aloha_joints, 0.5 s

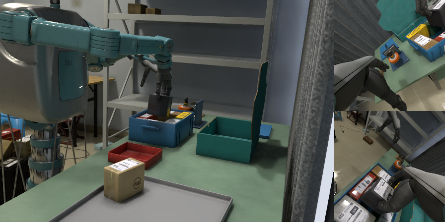R joints 90 1 -89 69 93 -63 -14, 479 107 981, -7 -15 -99, 16 97 -16, 52, tips 15 13 124, 21 80 125, 4 80 125. L joints -20 52 35 134 55 -79 17, 361 414 972, 0 0 -100, -100 0 0, 96, tips 15 12 123, 21 -106 124, 4 -106 125. Torso joints 329. Base. Camera 779 -1197 1229, -20 95 -23, 97 22 5
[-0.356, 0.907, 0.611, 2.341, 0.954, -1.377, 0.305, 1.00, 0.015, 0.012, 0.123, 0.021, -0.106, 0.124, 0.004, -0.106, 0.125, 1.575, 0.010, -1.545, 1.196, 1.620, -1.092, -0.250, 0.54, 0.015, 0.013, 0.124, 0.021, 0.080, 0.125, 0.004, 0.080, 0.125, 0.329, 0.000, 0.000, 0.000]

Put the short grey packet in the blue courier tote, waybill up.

[-0.357, 0.907, 0.612, 2.341, 0.954, -1.377, 0.304, 1.00, 0.015, 0.012, 0.123, 0.021, -0.106, 0.124, 0.004, -0.106, 0.125, 1.544, 0.004, -1.567, 1.188, 1.583, -1.064, -0.252, 0.39, 0.015, 0.027, 0.123, 0.020, 0.072, 0.124, 0.004, 0.074, 0.124, 0.329, 0.000, 0.000, 0.000]
